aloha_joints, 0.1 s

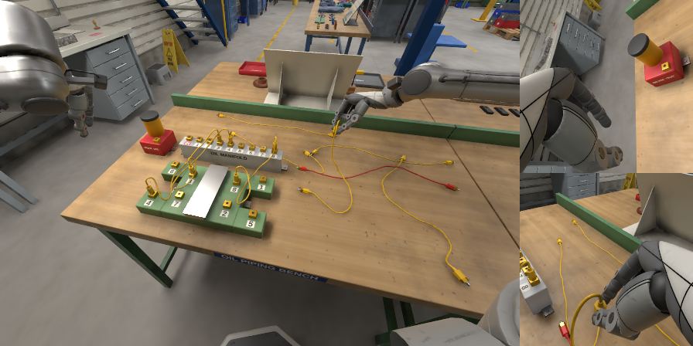R joints 77 89 -80 110 112 -33 27, 639 -338 172, -10 49 -87, 98 19 -1, 1, tips 17 39 134, 19 62 136, 7 49 68, -11 47 60. L joints 96 80 -88 124 64 -85 72, 626 344 253, -5 31 -95, -98 -18 0, 16, tips 15 -28 134, 16 -73 136, 7 -47 80, -11 -43 71. Torso joints 685. Base. Head -9 46. Camera 135 -13 535, 69 -10 -72, -15 -99 0
[1.678, 1.389, -1.531, 2.171, 1.115, -1.482, 1.253, 0.15, 0.015, -0.028, 0.134, 0.016, -0.073, 0.136, 0.007, -0.047, 0.080, -0.011, -0.043, 0.071, 1.341, 1.561, -1.399, 1.912, 1.947, -0.584, 0.473, 0.01, 0.017, 0.039, 0.134, 0.019, 0.062, 0.136, 0.007, 0.049, 0.068, -0.011, 0.047, 0.060, 0.685, 0.000, 0.000, 0.000, -0.151, 0.801]

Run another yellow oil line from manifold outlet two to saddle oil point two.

[1.678, 1.389, -1.531, 2.171, 1.115, -1.482, 1.254, 0.15, 0.015, -0.028, 0.134, 0.016, -0.073, 0.135, 0.007, -0.046, 0.079, -0.011, -0.043, 0.072, 1.332, 1.558, -1.387, 1.904, 1.976, -0.581, 0.448, 0.00, 0.010, 0.060, 0.126, 0.021, 0.040, 0.127, 0.007, 0.049, 0.067, -0.011, 0.047, 0.060, 0.685, 0.000, 0.000, -0.001, -0.152, 0.801]
